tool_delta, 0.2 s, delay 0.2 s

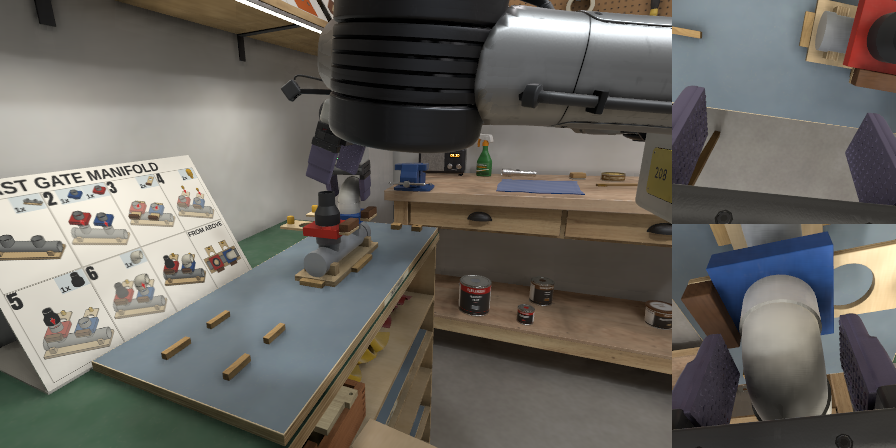R 23 159 844, 7 98 16, -90 0 43, 68. L -5 73 603, -31 94 16, 44 0 90, 94. Base. Camera 1205, -1 27 96, 100 4 0

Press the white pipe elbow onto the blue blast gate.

R496500480500500500501 L459458448500499500500 B500500500
